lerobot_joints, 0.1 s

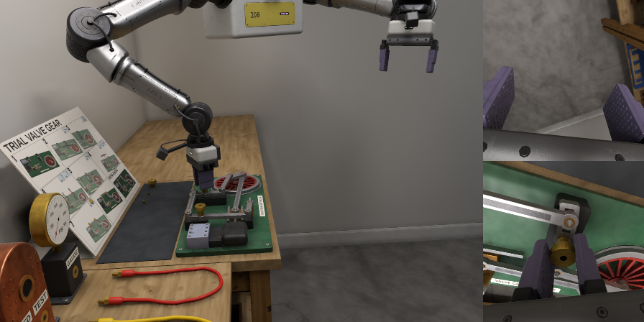R joints 21 74 -75 114 46 -53 -27, 261 -399 74, 0 0 -100, -99 17 0, 24. L joints 71 15 -72 82 -107 91 -7, 573 6 344, 2 -15 -99, -94 -35 3, 94. Torso joints 745. Base. Camera 1132 -890 450, -78 55 -31, 59 80 -6
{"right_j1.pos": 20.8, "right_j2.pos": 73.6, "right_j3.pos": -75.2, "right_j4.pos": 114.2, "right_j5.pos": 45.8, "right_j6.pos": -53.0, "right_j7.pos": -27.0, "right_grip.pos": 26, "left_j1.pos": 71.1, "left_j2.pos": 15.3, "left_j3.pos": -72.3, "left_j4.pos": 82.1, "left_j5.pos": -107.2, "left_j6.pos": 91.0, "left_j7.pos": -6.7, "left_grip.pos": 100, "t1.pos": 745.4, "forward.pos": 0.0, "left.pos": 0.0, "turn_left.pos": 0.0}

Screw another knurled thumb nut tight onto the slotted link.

{"right_j1.pos": 16.5, "right_j2.pos": 73.2, "right_j3.pos": -70.3, "right_j4.pos": 114.3, "right_j5.pos": 45.2, "right_j6.pos": -53.8, "right_j7.pos": 3.7, "right_grip.pos": 0, "left_j1.pos": 71.1, "left_j2.pos": 15.3, "left_j3.pos": -72.3, "left_j4.pos": 82.1, "left_j5.pos": -107.2, "left_j6.pos": 91.0, "left_j7.pos": -6.7, "left_grip.pos": 100, "t1.pos": 745.4, "forward.pos": 0.0, "left.pos": 0.1, "turn_left.pos": 0.0}
